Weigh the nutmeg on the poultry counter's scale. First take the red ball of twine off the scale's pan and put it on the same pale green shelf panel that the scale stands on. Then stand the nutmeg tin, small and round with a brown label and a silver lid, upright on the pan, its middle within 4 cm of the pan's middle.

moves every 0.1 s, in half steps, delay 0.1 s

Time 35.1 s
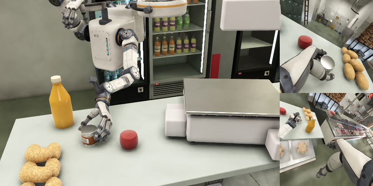C526 R425560588501600499448500415096t515488623i521606624m504606625r487607622l472604602e384533648 L451636458441546433425499566075t515496625i521400626m504412625r488411622l472410609e487626569

Lm500505500r500505500l500506500
Lt500497500m500505500r500505500l500505500
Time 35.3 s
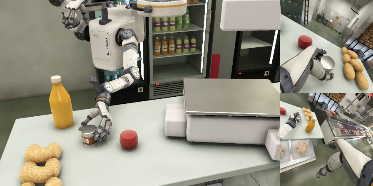C526 R425560588501600499448500415096t515488623i521606624m504606625r487607622l472604602e384533648 L451636458441546433425499566072t515494625i521398625m504415625r488414622l472415609e487626569

Lt500497500m500505500r500505500l500504500
Lt500497500m500505500r500505500l500505500
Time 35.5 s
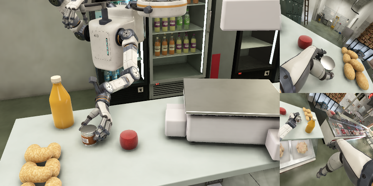C526 R425560588501600499448500415096t515488623i521606624m504606625r487607622l472604602e384533648 L451636458441546433425499566069t515492625i521398625m504418625r488417622l472418609e487626569

Lt500497500m500502500r500505500l500505500
Lt500496500i500501501r500493500l500491500
